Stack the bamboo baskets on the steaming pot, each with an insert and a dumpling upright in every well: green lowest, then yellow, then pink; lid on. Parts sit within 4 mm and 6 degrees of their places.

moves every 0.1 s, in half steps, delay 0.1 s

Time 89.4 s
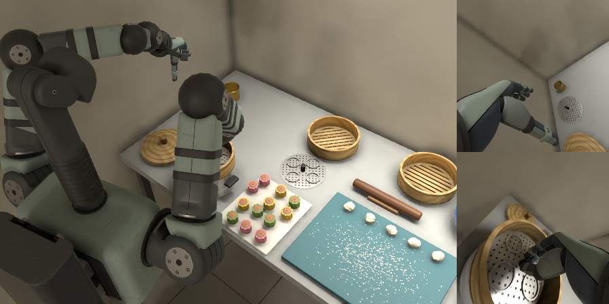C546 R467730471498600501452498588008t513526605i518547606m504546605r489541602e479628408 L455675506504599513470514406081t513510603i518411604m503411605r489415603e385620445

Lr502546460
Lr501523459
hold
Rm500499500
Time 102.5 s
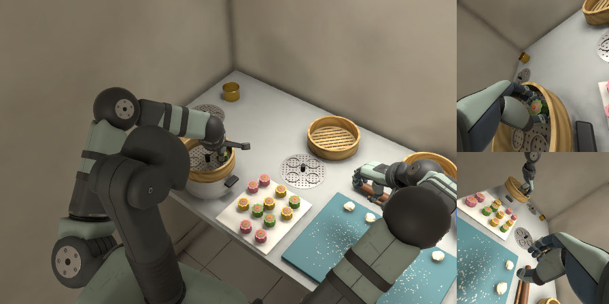C546 R567715420493599512446486583034t513516605i518563605m504563605r489562602e558637344 L479730471500600500504500400022t513480604i520445605m505446605r492464549e433641419

hold
Lt500497500i499502500m500501500
L497500497t500499500i500499500m500499500
Lt500501500
Li500499500m500499500
Lt500501500i500499500m500499500
L498498499t500501500i500499500m500498500
Lt500505500i500494500m500495500
L498494499t500508500i500490500m500490500r500501503
L498476499i500491500m500490500r500501504
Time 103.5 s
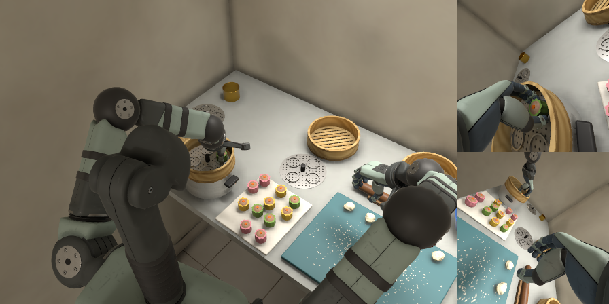C546 R568715420492599512446486583034t513516605i518563605m504563605r489562602e558637344 L478731471500600500504500400028t513483605i520442605m505442605r492464549e433641419

L500456497t500504500r500501505e488486492
L501448493t500501500r500501504
L507452482
L526460457
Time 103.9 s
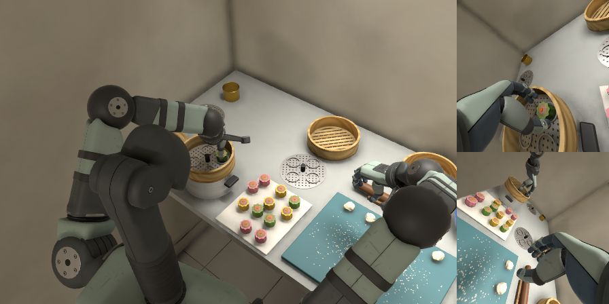C546 R568715420493599512446486583034t513516605i518563605m504563605r489562602e558637344 L479723471500600500504500400044t513489605i520433605m505433605r492466554e431637417

L543470431500502500500r500500501
L552490415
L556510411
L553534414
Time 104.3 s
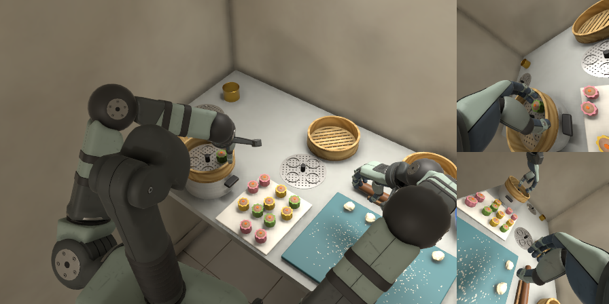C546 R568715420493599512446486583034t513516605i518563605m504563605r489562602e558637344 L487717458500600500503500400044t513489605i520433605m505432605r492466555e436633410

L548554420
L542572433
L533580444
L522570459
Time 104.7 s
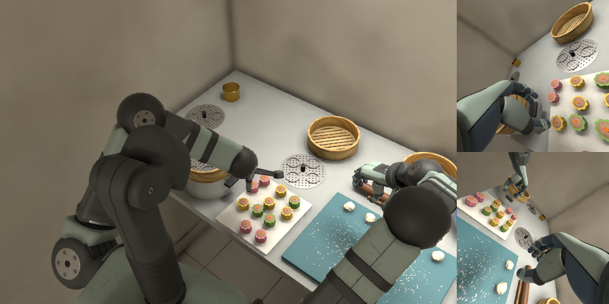C546 R568715420492599512446486583034t513516605i518563605m504563605r489562602e558637344 L498728441500600500503500400044t513489605i520433605m505432605r492466555e450636406

L515554473
L505530488
L498508496
hold
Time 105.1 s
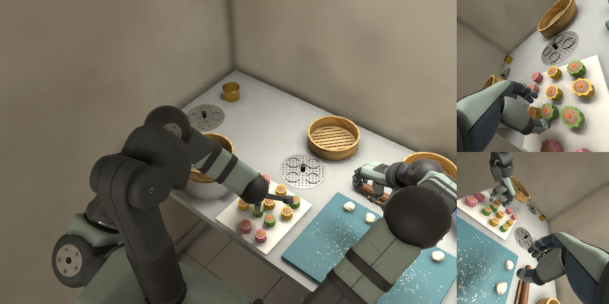C546 R568715420492599512446486583034t513516605i518563605m504563605r489562602e558637344 L502740435500600500503500400044t513489605i520433605m505432605r492466555e459644406

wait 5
L497498500
hold
hold
L498516499t500496500i499504500m500503501
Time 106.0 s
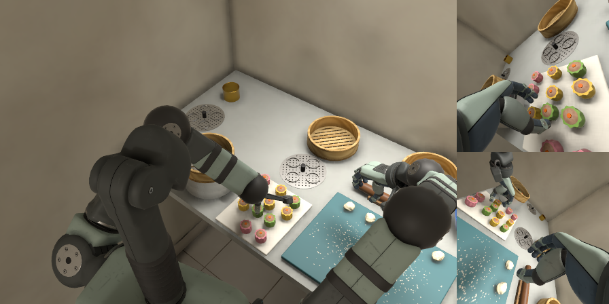C546 R568715420492599512446486583034t513516605i518563605m504563605r489562602e558637344 L502740435500600500503500400044t513489605i520433605m505432605r492466555e459643406

L498532499t500495500i499505500m500504501
L498536499t500495500i500505500m500505500
L498530499t500495500i500505500m500506500
L498518499t500496500i500505500m500506500
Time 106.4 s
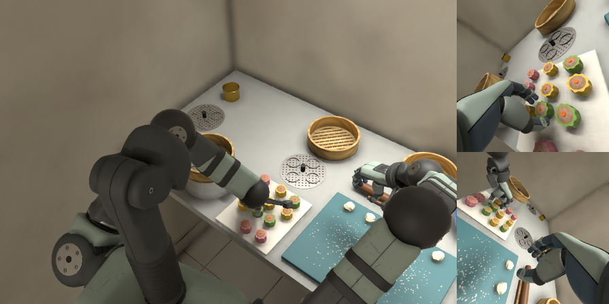C546 R568715420492599512446486583034t513516605i518563605m504563605r489562602e558637344 L502746435500600500503500400036t513485605i520437605m505436606r492466555e461647407

Lt500496500i500505500m500505500
Lt500496500i500505500m500506500
Lt500501500i500501500m500506500
Lt500497499i500502499m500501499
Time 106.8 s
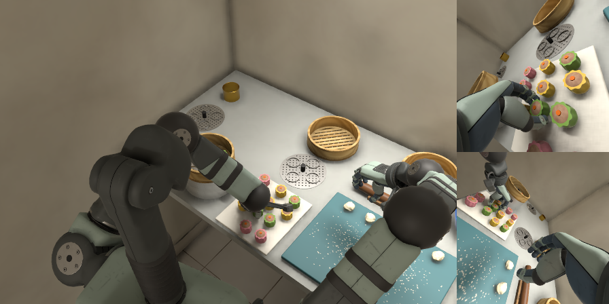C546 R568715420492599512446486583034t513516605i518563605m504563605r489562602e558637344 L502748435500600500503500400028t513482605i520442606m505442606r492466555e463649407

Lt500492498i499503499m500501498r500500498
Lm500500499
Lt500493499m500502500r500500497
Li500504499m500503499
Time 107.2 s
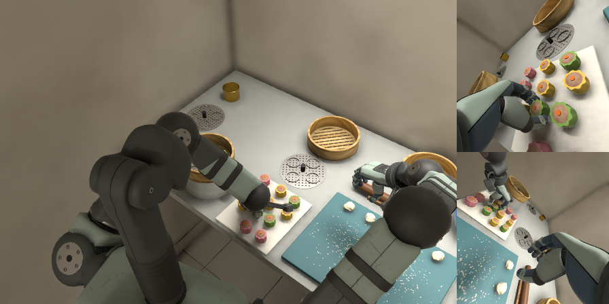C546 R568715420492599512446486583034t513516605i518563605m504563605r489562602e558637344 L502748435500600500503500400026t513481604i520443605m505443605r492466554e463649407

L497496500t501495499r500500498
L497478500r500500498
L494456500500502500500
L485436508r500499498e461460503
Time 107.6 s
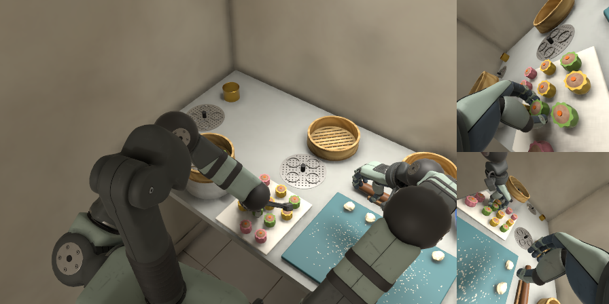C546 R568715420492599512446486583034t513516605i518563605m504563605r489562602e558637344 L502745435500600500503500400024t513480604i520443605m505443605r492466551e460645406

L473422519500504500500
L460414529500506500500
L452414535500506500500
L444418544500504500500
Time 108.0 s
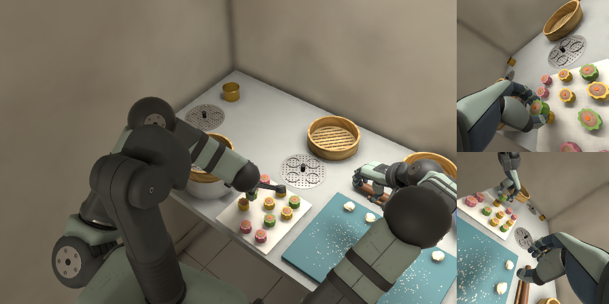C546 R568715420492599512446486583034t513516605i518563605m504563605r489562602e558637344 L497731438500600500500500400024t513480604i520444605m505443605r492465550e450637407

L437426549500506500500
L430442554499506502500
L424456558499504502500
L418474562500504500500
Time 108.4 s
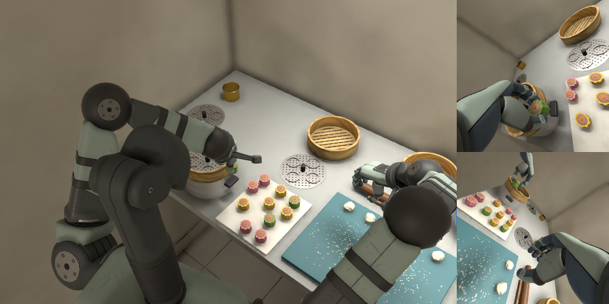C546 R568715420492599512446486583034t513516605i518563605m504563605r489562602e558637344 L485715449500600500495500400024t513480604i520444605m505444605r492465550e431629407

L416490565500506500500e413514525
L416506565500506500500
L421520561500506500500
L438528547
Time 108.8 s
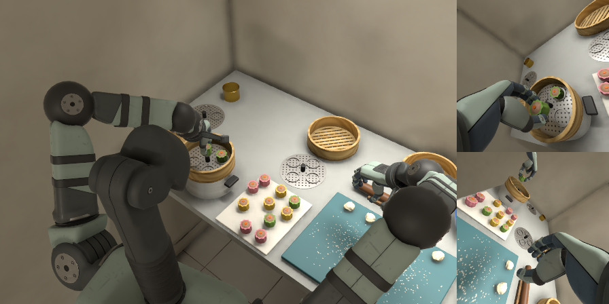C546 R567715420492599512446486583034t513516605i518563605m504563605r489562602e558637344 L467713463500600499491499400024t513480604i520444605m505444605r492465550e412630411

L458528530500502500500
L478516513
hold
hold
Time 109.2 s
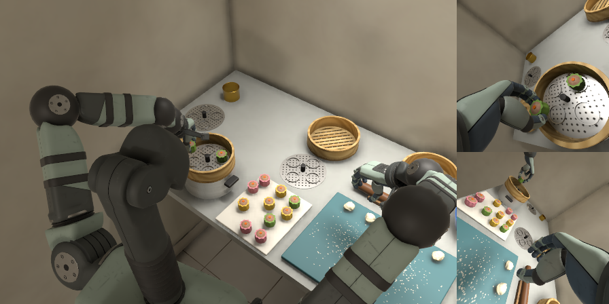C546 R567715420493599512446486583034t513516605i518563605m504563605r489562602e558637344 L457718471500600499489499401024t513480604i520444605m505444605r492465550e405635415

hold
hold
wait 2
L500500497
L503500497
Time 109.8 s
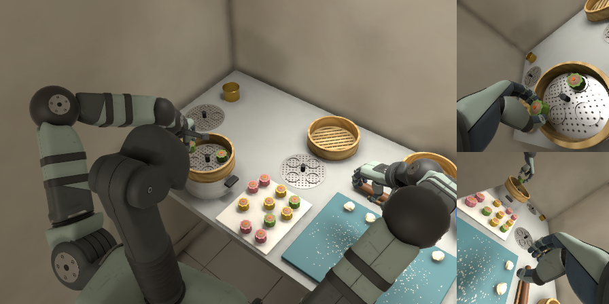C546 R567715420493599512446486583034t513516605i518563605m504563605r489562602e558637344 L457718471500600499489499401024t513480604i520444605m505444605r492465550e405635415

hold
hold
hold
L498516496
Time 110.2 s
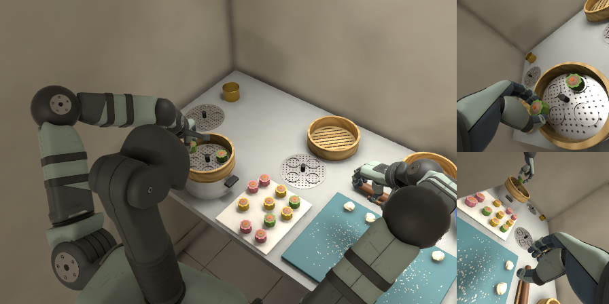C546 R567715420493599512446486583034t513516605i518563605m504563605r489562602e558637344 L458718471500600499489499401024t513480604i520444605m505444605r492465550e405635415

L498536496
L498544496
L500542497501502498500
L500534497
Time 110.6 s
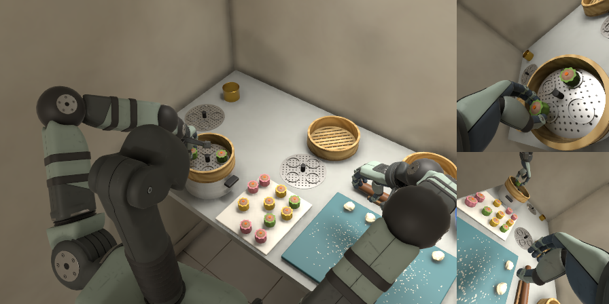C546 R567715420493599512446486583034t513516605i518563605m504563605r489562602e558637344 L458725470500600499489499401024t513480604i520444605m505444605r492465550e406637417

L497526497
L498512499
L500504497
Lt499495499m500501500r500499499
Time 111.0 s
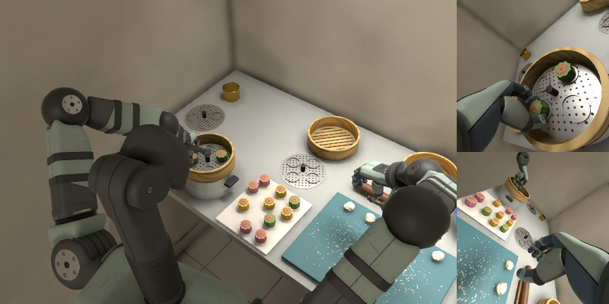C546 R567715420493599512446486583034t513516605i518563605m504563605r489562602e558637344 L458730470501600500489500401023t513480604i520444605m505444604r492465550e407640420

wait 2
L498500499t500498500i500501500m500501500
Lt501500500i500500501m500501500r500501501
L498498499t501501500i500499500m500499500
hold
Lt500501500i500499500m500498500
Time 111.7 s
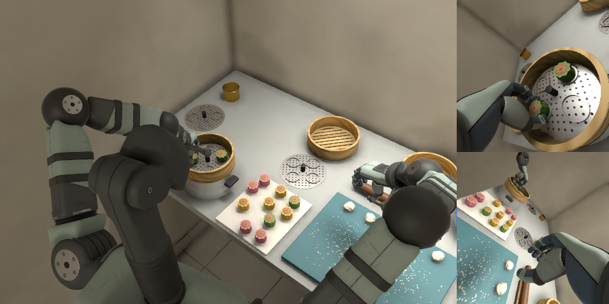C546 R567715420493599512446486583034t513516605i518563605m504563605r489562602e558637344 L458730470500600500489500401025t513481604i520443605m505443605r492465549e407640420

Lt500501500i500498500
Lt500505500i500495500m500495500
L498494499t500508500i500491500m500491500r500501503
L498476499i500492500r500501504
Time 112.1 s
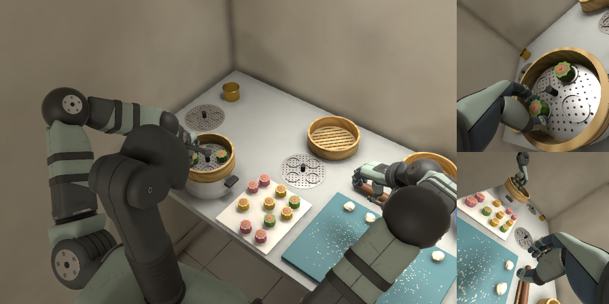C546 R567715420493599512446486583034t513516605i518563605m504563605r489562602e558637344 L458730470500600500488500401031t513483604i520440605m505439605r492465550e407639420

L500458497r500501504
L504452495500502500500r500500503
L515456492500508500500i500499500
L540464481500520500500
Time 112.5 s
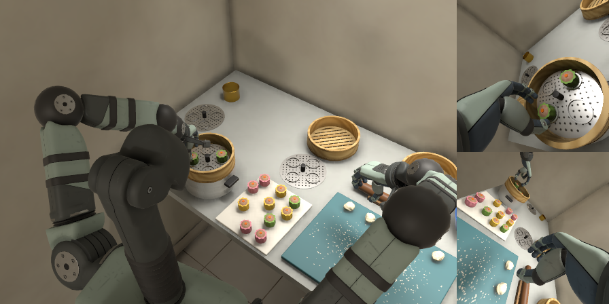C546 R567715420493599512446486583034t513516605i518563605m504563605r489562602e558637344 L459722470500600499487500401044t513489604i520433605m505433605r492466554e406636416

L563474472500530500500r500500501e518494497
L575482467500536500500e526498504
L580488466500538500500e531500503
L581492464500538500500e536502504
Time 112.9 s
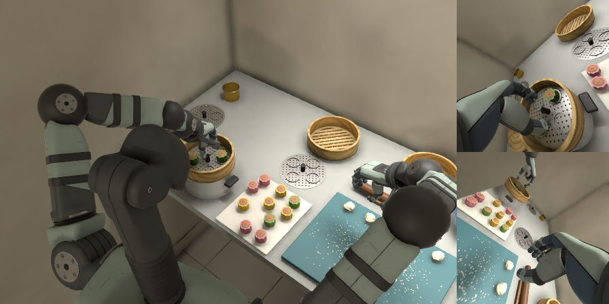C546 R567715420493599512446486583034t513516605i518563605m504563605r489562602e558637344 L473717464500600499465500406044t513489604i520433605m505433605r492466555e409634415

L579498463500538500500
L579504463500538500500
L580508466500536500500
L580516466500536500500
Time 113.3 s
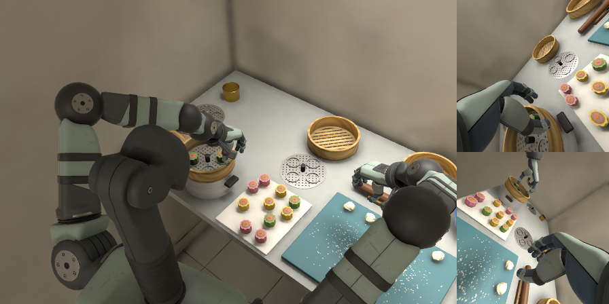C546 R567715420493599512446486583034t513516605i518563605m504563605r489562602e558637344 L490717456499600500440499420044t513489604i520433605m505433605r492466556e417634416

L578520464500538497500
L574526466500538497500
L573532467500538500500
L570538468500538500500
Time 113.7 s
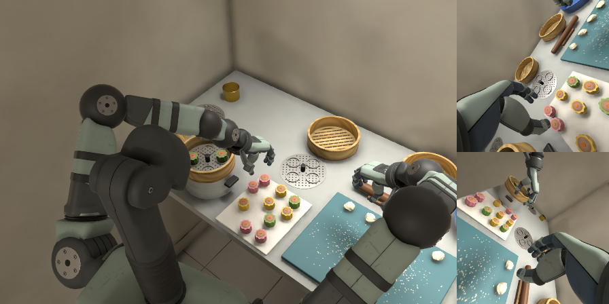C546 R568715420493599512446486583034t513516605i518563605m504563605r489562602e558637344 L508722449499600500420499440044t513489604i520433605m505433605r492466556e427638418

L569544469500536500500
L563552472501536498500
L556556474500536497500
L545552478498532499500
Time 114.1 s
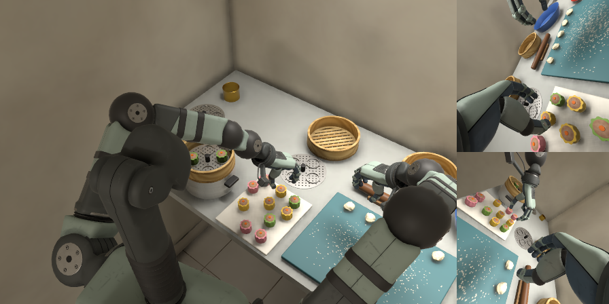C546 R568715420493599512446486583034t513516605i518563605m504563605r489562602e558637344 L522733443499600500406499465044t513489604i520433605m505433605r492466556e439646420

L533542483500526500500
R497498497 L516522490501514498500
L501506496
L496498499
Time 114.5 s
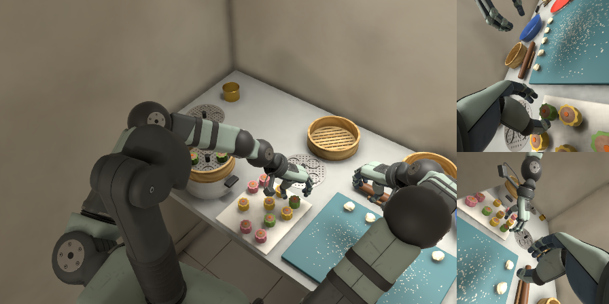C546 R568715420492599512446486583034t513516605i518563605m504563605r489562602e558637344 L529740440499600500402500480044t513489604i520433605m505433605r492466556e446653422

hold
hold
hold
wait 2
L494498500
